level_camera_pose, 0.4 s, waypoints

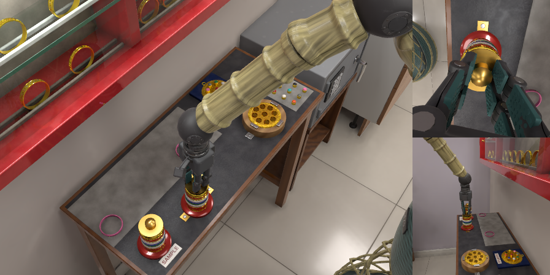R -24 1058 646, -1 100 0, -64 -1 77, 25. Base. Camera 1193, 0 80 60, 100 0 0
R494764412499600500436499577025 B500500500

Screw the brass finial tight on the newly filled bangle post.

R494764411499600500436499576040
